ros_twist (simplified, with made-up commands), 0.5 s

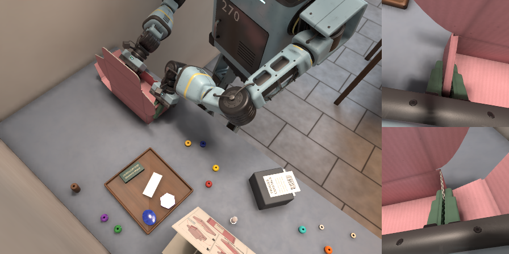R 476 -241 54, 87 16 -47, 18 -98 -1, 2. L 438 -20 34, 57 9 -82, 16 -99 0, 11. Base. Camera 747 522 976, -36 -37 -86, -80 59 8

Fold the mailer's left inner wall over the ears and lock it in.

right_twist: {linear: {x: 0.000, y: 0.000, z: 0.000}, angular: {x: 0.00, y: 0.00, z: 0.00}}
right_gripper: {position: 0.000}
left_twist: {linear: {x: 0.001, y: -0.001, z: -0.043}, angular: {x: 0.00, y: 0.00, z: 0.00}}
left_gripper: {position: 0.009}
cmd_vel: {linear: {x: 0.000, y: 0.000}, angular: {z: 0.000}}
